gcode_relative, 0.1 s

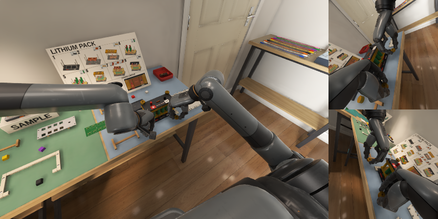R 464 -241 43, 0 1 -100, 62 78 1, 13, tips 17 32 123, 25 62 124, 6 60 125, -13 42 58. L 442 -96 40, 1 -1 -100, -75 66 -1, 13, tips 17 -31 124, 25 -60 125, 6 -60 124, -13 -42 57. Base. Camera 125 -32 503, 63 -27 -73, -40 -92 0

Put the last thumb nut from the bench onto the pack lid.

T1 G91 G1 X0.7 Y-0.3 Z18.7 A0.0 B0.0 C-0.5 S0.0
T2 G91 G1 X1.3 Y-0.5 Z18.4 A0.0 B0.0 C0.0 S0.0
